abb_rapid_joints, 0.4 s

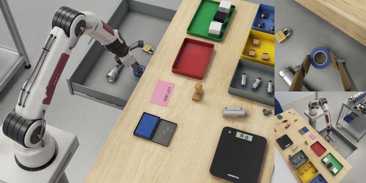R joints 10 48 99 132 -17 76, 630 -162 45, 31 -27 -91, -66 -75 0, 60. Camera -525 -730 1534, 55 28 -79, 40 -92 -5
MoveAbsJ [9.5,48.4,99.3,132.2,-16.7,76.3], vmax, fine, tool0;
g_MoveTo 59.5;

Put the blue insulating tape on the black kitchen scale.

MoveAbsJ [7.1,33.5,106.7,143.3,-24.9,69.1], vmax, fine, tool0;
g_MoveTo 49.8;
